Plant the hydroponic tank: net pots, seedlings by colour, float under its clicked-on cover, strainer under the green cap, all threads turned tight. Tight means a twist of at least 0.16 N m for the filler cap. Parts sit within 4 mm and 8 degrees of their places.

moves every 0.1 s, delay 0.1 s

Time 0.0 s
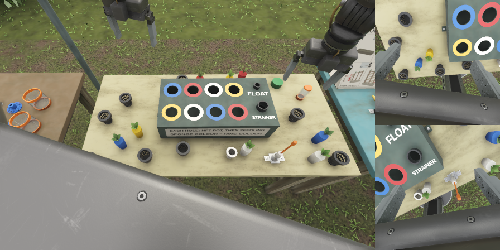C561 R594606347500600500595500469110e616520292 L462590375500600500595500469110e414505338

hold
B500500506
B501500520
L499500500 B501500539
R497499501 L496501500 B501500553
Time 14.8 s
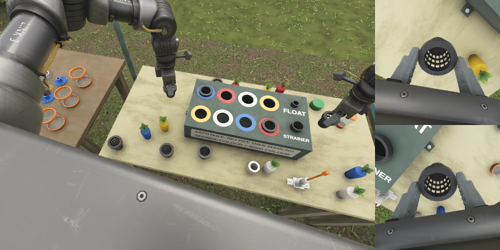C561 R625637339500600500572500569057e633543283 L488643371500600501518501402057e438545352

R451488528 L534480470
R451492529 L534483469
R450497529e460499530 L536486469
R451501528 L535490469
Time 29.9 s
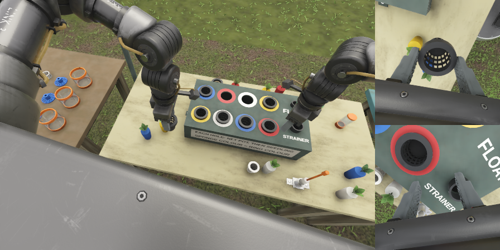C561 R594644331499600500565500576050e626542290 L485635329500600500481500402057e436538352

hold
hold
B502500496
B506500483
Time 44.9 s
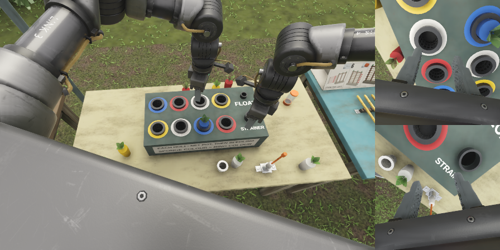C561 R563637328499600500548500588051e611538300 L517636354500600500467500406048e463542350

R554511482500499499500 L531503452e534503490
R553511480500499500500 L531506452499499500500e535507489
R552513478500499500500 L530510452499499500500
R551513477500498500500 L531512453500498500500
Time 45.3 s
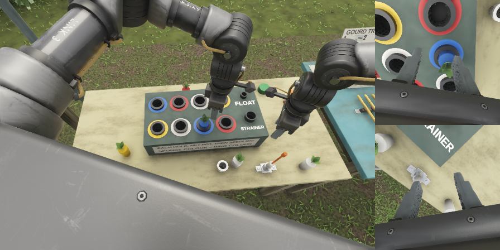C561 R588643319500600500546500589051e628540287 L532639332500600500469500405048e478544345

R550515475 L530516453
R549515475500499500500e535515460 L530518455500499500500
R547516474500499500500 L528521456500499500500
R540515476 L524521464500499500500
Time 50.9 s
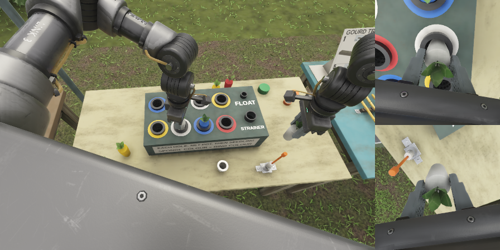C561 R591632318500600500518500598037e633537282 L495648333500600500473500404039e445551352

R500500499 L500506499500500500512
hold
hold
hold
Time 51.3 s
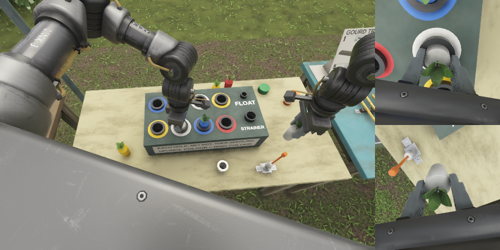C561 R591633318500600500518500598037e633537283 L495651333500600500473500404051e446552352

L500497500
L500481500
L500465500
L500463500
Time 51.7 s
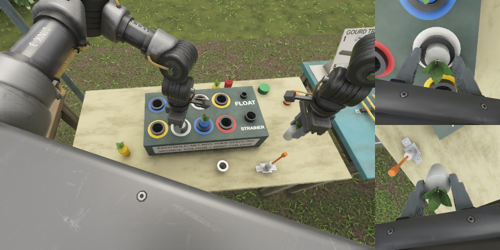C561 R591633318500600500518500598037e633537282 L495646333500600500473500404051e445546352

L500473499
L499486500
hold
hold
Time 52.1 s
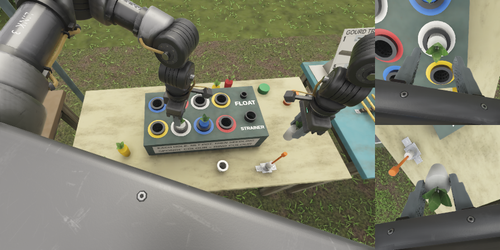C561 R591633318500600500518500598037e633537283 L495636333500600500473500404051e444541352

hold
B500500501
B501500507
B502500518
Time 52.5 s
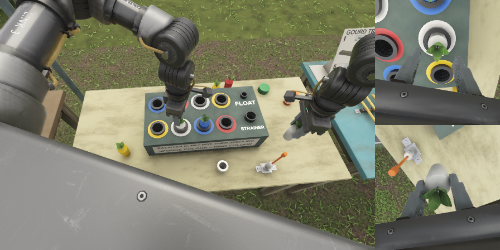C561 R591633318500600500518500598037e632537283 L495636333500600500473500404051e443541352

B503500531
R498500502 B504500543
R497500502500499500500 L498500501 B506500554
B507500563
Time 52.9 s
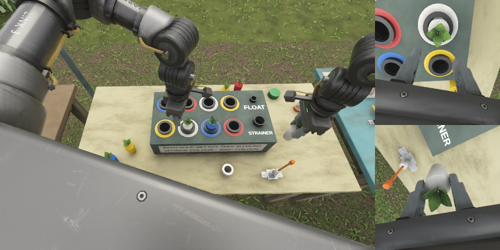C561 R591633318500600500518500598037e632537283 L495636333500600500473500404051e444541352

L499500500 B507500570
L499500500 B507501574
B508501576
R499499500 B508501575
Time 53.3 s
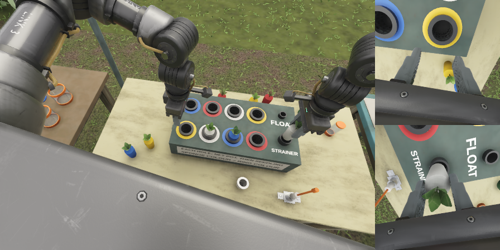C561 R590633318500600500517500599037e631537287 L494636333500600500473500404051e439541351

R499499500 B507501572
B507501566
B506501559
B505500552
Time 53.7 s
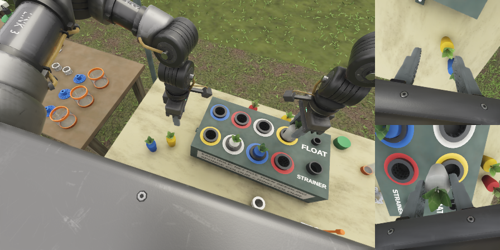C561 R591633318500600500517500599037e631537286 L495636333500600500473500404051e441541351

R501500499 B504500541
B503500529
R501500499 L501500499 B501500515
R502500498 L502499499
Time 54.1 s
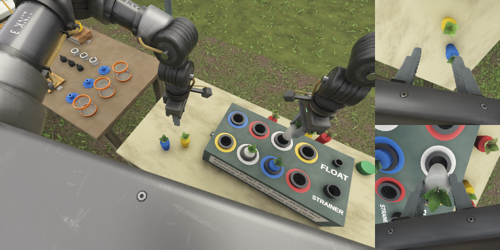C561 R591633318500600500517500599037e633537282 L495636333500600500473500404051e444541352

hold
hold
L500500500
hold
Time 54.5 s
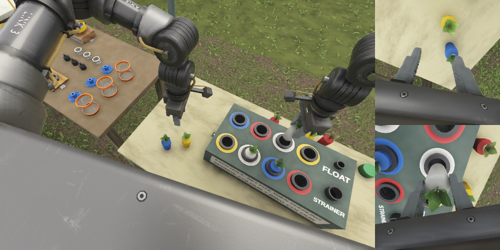C561 R591633318500600500517500599037e633537283 L495636333500600500473500404051e444541352

hold
hold
hold
R502503498
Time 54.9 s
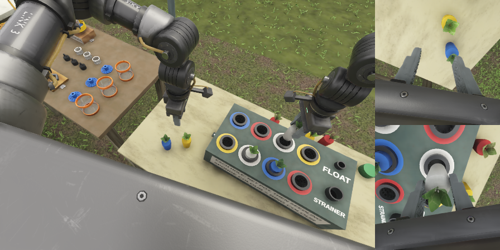C561 R591633318500600500517500599037e633537283 L495636333500600500473500404051e444541352

R504509497
R503526497
R502542499
R501541499
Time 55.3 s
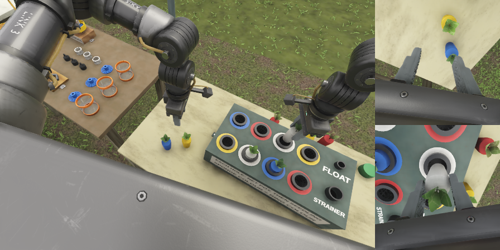C561 R592643317500600500517500599037e633545283 L495636333500600500473500404051e444541352

R500528500
R499514500
R499505499500500500514
R500501499
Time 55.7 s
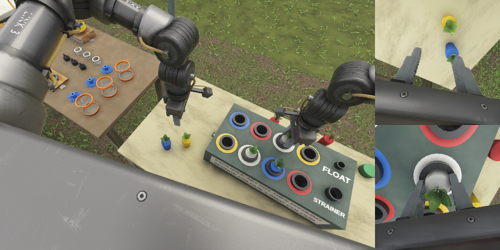C561 R592651317500600500517500599037e632550284 L495636333500600500473500404051e444541352

hold
hold
R500496500 L501501500
R500476500e502480498 L502508497
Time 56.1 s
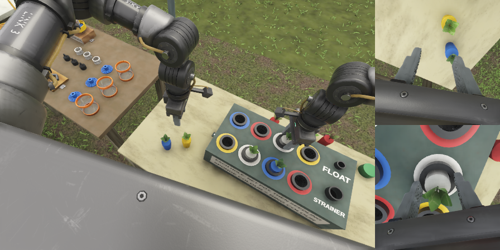C561 R592650317500600500517500599051e632550283 L495636333500600500473500404051e444541352

R502458501500499500500 L504516493
R516462505500493500500 L507524489
R532480510500487500500 L510529487
R545500514500483500500 L510529487
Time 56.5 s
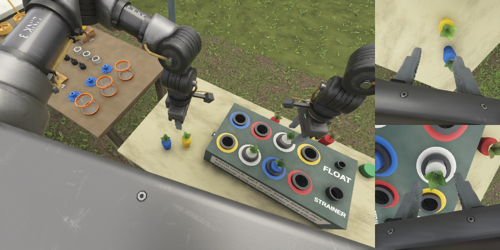C561 R599636319500600500508500600051e637539280 L498645329500600500473500404051e450549352

R549514516500481500500 L509524489
R549522516500480500500 L506518493
R546525516500480500500e502509500 L503513495
R539524513501483499500 L501507497
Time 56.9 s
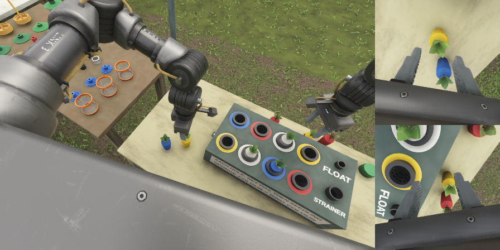C561 R616643325499600500483500599051e638543277 L500653326499600500473500404051e453556351

R530523510501486499500
R519522506500490500500
R509518503500494500500
R502510501
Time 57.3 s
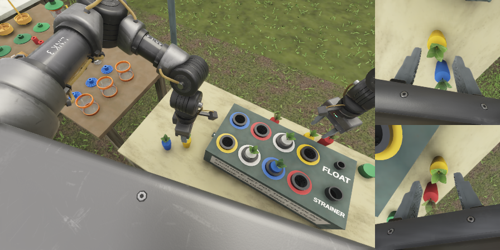C561 R628653328499600499465500594051e637549279 L500655325500600500473500404051e453557351

R500503500 L499500500
R499500500
hold
R500504500500500500497 L500504500500500500497
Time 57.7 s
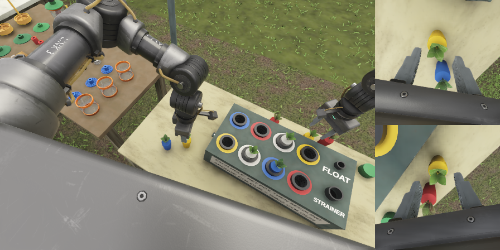C561 R628655329499600500464500593051e637549279 L501655325500600500473500404051e454557351

R500522500 L500522500
R499539500 L499540500e503529495
R499537500500500499497 L499537501500500500497
R500522501 L500522501
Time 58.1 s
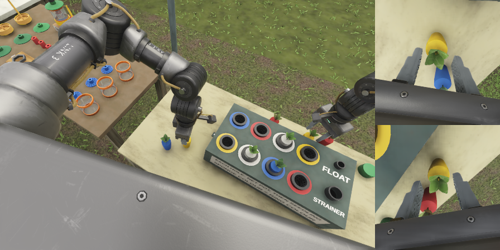C561 R628665329499600499464500593044e634558282 L500665325499600500473499404044e454566350

R500509500501500500500 L500509500
hold
hold
R500500501500500500497 L500499500500500500497
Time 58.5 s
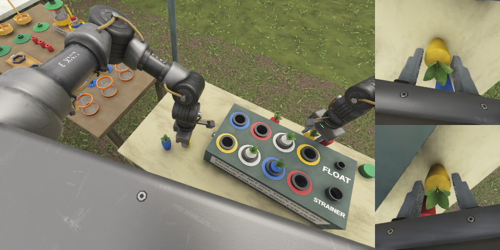C561 R628669329500600500464500593045e633560282 L500669325500600500473500404045e454568349

R500500501 L500500501
R500500500500500500497 L500500500500500500497
hold
R500499500500500500497 L500499499500500500497
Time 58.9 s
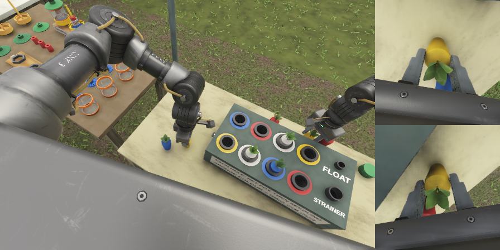C561 R628669329500600500464500593039e633560281 L500669325500600500473500404039e454568349

L500500500
R499497500 L500496500
R499481500 L503478499
R500463499500501500500 L509457498
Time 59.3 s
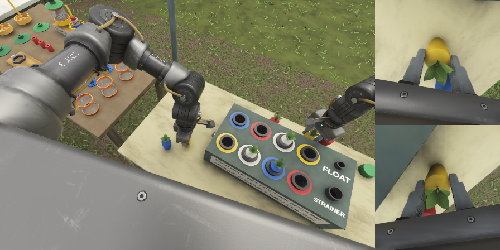C561 R627668328500600500464500593037e634557281 L500668325500600500473499404037e454565349

R499449497500506500500e512464490 L517447496e515461503
R496445493500511500500e513461487 L524448493e522461500
R491446487500514500500 L533454491e531464496
R485451479499515500500 L540460491
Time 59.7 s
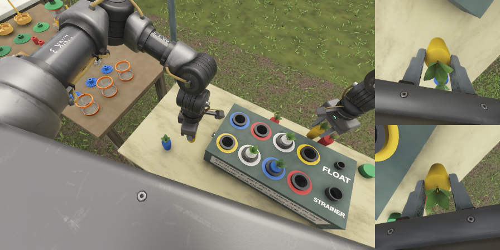C561 R626647327500600501474499597037e640543275 L509646324500600500473500404037e463550350

R479461469499516500500 L545468489e546463485
R475471462500516500500 L548475488e545469483
R474486462500514501500 L545484489e539484483
R477499466499511501500 L539493490e533496484
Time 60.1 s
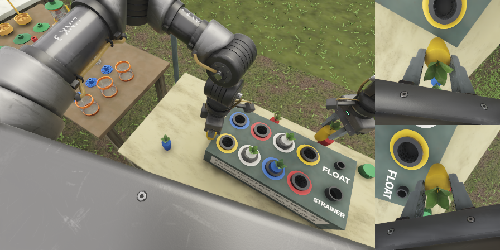C561 R616632312500600501499499600037e645535266 L530633318499600500473499404037e481538343

R483507478499508500500 L527501495
R489511486499506500500 L518507498
R495508494 L508507499
R498503497
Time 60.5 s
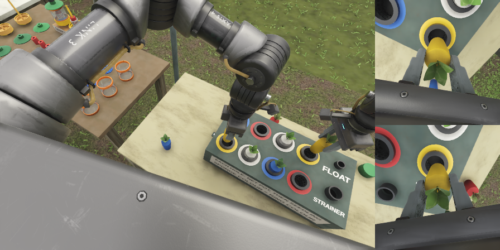C561 R611635305500600500508500600037e647538264 L539635316499600500473499404037e489540339

hold
hold
hold
hold
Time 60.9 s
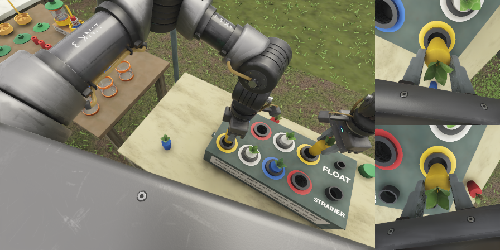C561 R611635305500600500508500600037e647538264 L539635316500600500473500404037e489540339

R500521501 L499520500
R500539501 L498539500
R500539500 L499539500
R500527501 L500527501
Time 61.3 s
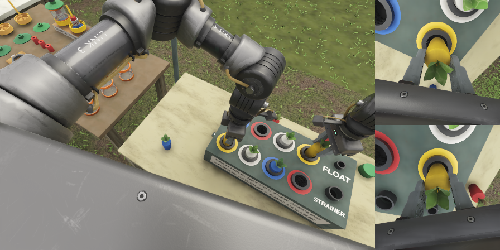C561 R611645305500600500508500600037e646546267 L538645316499600500473499404037e490549339

R499515500500501500500 L500514500
R499505499500501500514 L499506499501500499514
R499500499
L499500499500500500500
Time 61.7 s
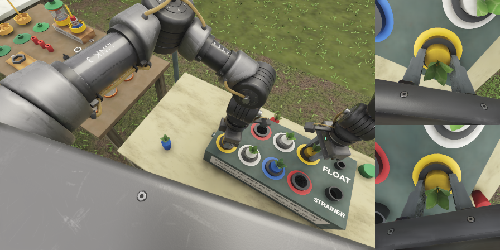C561 R611651305500600500509500600037e645548267 L538651316500600500473500404037e490552339

L500500500
R500499500 L501498500
R500490500e501490499 L500487500
R500478500 L498473500
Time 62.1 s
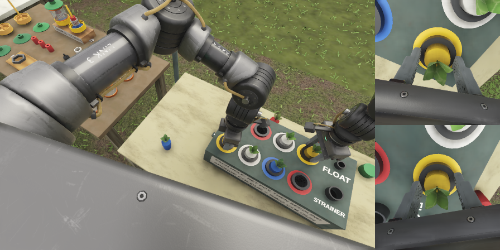C561 R611649305500600500509500600051e645547267 L538649316500600500473500404051e489551339

R500466500 L493461501
R502462501 L484459501e484467508
R514473508500502500500 L468475504e471477514
R527489516500504500500 L452495506e462493517
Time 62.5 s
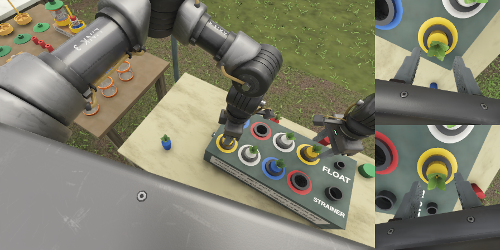C561 R612637306500600500509500600051e647539264 L534635317500600500473500404051e483539343

R534505521500505500500 L445510507e454505520
R535513523500505500500 L445515508e454509517
R535519521500505500500 L445518507e454511514
R534520520500504499500 L446518506
